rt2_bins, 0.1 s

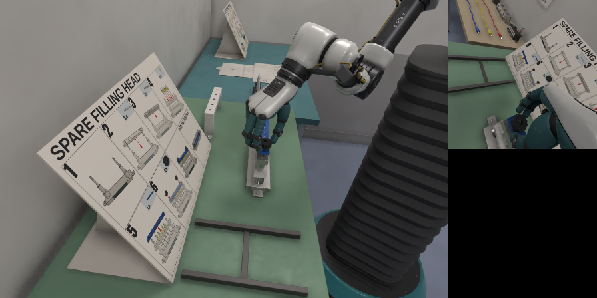R 560 -334 134, 0 1 -100, 94 -34 -1, 33, tips 15 23 124, 24 71 125, 6 70 125, -10 40 66, -21 39 60. Base. Camera 1023 -122 470, -66 -46 -59, -60 79 6

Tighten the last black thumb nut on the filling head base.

0 128 128 128 128 128 128 167 128 128 128 128 128 128 128 128 128 128 128 128 128 128 128 128 128 128
